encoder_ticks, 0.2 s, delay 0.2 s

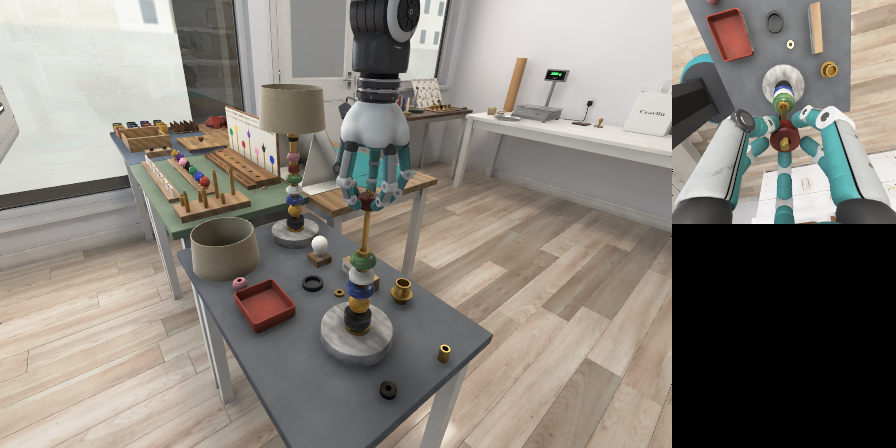R joints -7 36 108 0 35 72, 568 62 323, 1 0 -100, 42 -91 0, 34, tips 0 -22 146, 27 -9 147, 17 24 147, -13 19 146, -26 -8 147. Torso joints 850. Base. Camera 241 -292 528, 53 71 -48, 81 -58 4
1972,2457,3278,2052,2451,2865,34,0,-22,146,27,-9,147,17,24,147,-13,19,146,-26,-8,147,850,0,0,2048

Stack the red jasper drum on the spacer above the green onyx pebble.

1972,2428,3372,2053,2276,2864,24,0,-17,144,36,-12,147,22,30,147,-10,12,143,-41,-14,147,850,0,0,2048
